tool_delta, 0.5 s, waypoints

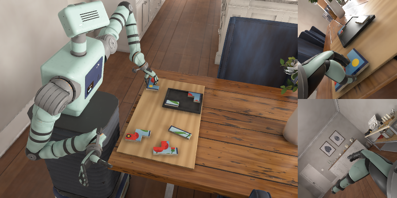R -152 750 501, 67 -13 -73, -74 -2 -68, 81, tips 13 -10 103, 18 89 104, 3 90 105. L 42 944 1322, 0 100 0, -99 0 16, 33, tips 13 -16 104, 18 -62 105, 4 -62 105. Base. Camera 1733, 2 63 78, 100 -3 0

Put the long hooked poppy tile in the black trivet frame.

R500501500500500500500 L511467452500500533486t503471491i499519495m500511497
